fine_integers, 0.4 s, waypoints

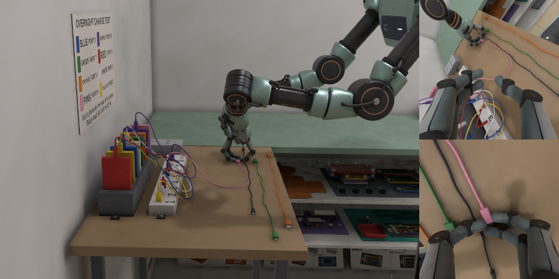R 562 -202 859, 0 0 -100, 99 -15 0, 0, tips 0 -12 129, 12 12 131, -12 -2 128. L 575 113 1046, 5 -71 -70, -58 55 -60, 20, tips 0 19 145, 12 -18 146, -12 -18 147. Base. Camera 555 1409 1398, 7 -96 -27, -100 -7 1
56246,-20225,85935,-23834,-20429,-44,37,0,-1230,12901,1151,1214,13072,-1151,-180,12755,57520,11258,104632,8610,-25887,11150,1959,0,1894,14546,1151,-1789,14641,-1152,-1760,14668,0,0,0

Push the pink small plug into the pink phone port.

56381,-20088,86647,-23835,-20428,-34,0,0,-398,12442,1151,209,12668,-1152,-353,12684,58061,10547,104504,8611,-25883,11146,1987,0,1902,14552,1152,-1781,14660,-1151,-1797,14679,5,7,-3
